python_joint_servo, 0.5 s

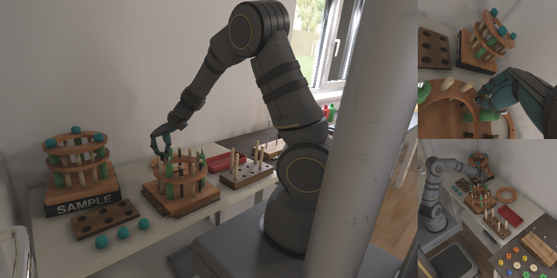R joints -25 22 -30 110 64 37 -88, 512 73 132, -1 0 -100, 78 63 -1, 5, tips 13 27 105, 20 43 106, 6 47 106. Torso joints 537. Base. Camera -122 392 442, 73 -60 -34, -62 -78 3
arm.servo_j([-0.443, 0.382, -0.515, 1.927, 1.110, 0.642, -1.527])
arm.gripper.move(0.005)
arm.move_thumb(0.013, 0.027, 0.105)
arm.move_index(0.020, 0.043, 0.106)
arm.move_middle(0.006, 0.047, 0.106)
torso.move(0.537)
base.move(0.000, 0.000, 0.000)

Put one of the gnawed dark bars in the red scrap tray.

arm.servo_j([-0.488, 0.309, -0.565, 1.888, 0.966, 0.697, -1.375])
arm.gripper.move(0.000)
arm.move_thumb(0.013, 0.033, 0.103)
arm.move_index(0.020, 0.041, 0.105)
arm.move_middle(0.005, 0.044, 0.104)
